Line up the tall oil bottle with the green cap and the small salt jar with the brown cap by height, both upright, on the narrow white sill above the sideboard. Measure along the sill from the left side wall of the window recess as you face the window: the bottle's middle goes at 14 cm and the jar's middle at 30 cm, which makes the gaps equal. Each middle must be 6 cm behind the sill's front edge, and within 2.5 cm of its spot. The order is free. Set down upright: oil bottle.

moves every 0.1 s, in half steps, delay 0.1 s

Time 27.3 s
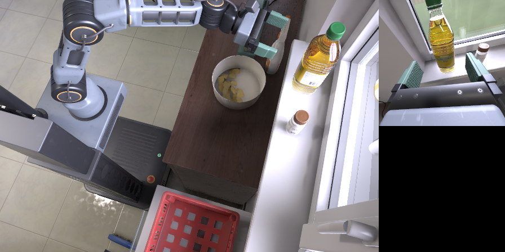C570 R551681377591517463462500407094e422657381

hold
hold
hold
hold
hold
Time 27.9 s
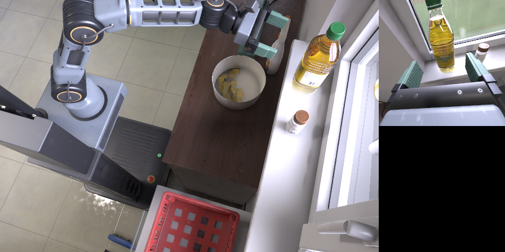C570 R550681377591517463462500407094e422657381

done
